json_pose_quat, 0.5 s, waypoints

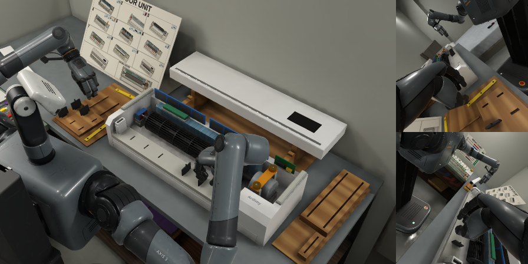R 309 -342 226, 2 7 -100, 11 99 8, 15, tips 16 31 123, 25 63 125, 6 62 124, -13 40 67. L 490 286 155, 0 -16 -99, 24 96 -16, 20, tips 16 -28 123, 25 -65 125, 6 -65 124, -13 -40 67. Base. Camera -378 -718 1165, 62 37 -69, 51 -86 0
{"right": {"position": [0.309, -0.342, 0.226], "rotation": [0.008, 0.053, 0.998, 0.038], "gripper": 0.015, "thumb": [0.016, 0.031, 0.123], "index": [0.025, 0.063, 0.125], "middle": [0.006, 0.062, 0.124], "ring": [-0.013, 0.040, 0.067]}, "left": {"position": [0.490, 0.286, 0.155], "rotation": [0.009, 0.122, 0.989, -0.080], "gripper": 0.020, "thumb": [0.016, -0.028, 0.123], "index": [0.025, -0.065, 0.125], "middle": [0.006, -0.065, 0.124], "ring": [-0.013, -0.040, 0.067]}, "base": [0.000, 0.000, 0.000]}

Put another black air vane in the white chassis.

{"right": {"position": [0.308, -0.343, 0.225], "thumb": [0.016, 0.030, 0.124], "index": [0.024, 0.063, 0.125], "middle": [0.006, 0.063, 0.124]}, "left": {"position": [0.500, 0.340, 0.091], "rotation": [0.004, 0.127, 0.988, -0.086], "thumb": [0.016, -0.029, 0.123], "index": [0.025, -0.066, 0.125], "middle": [0.006, -0.066, 0.124]}}
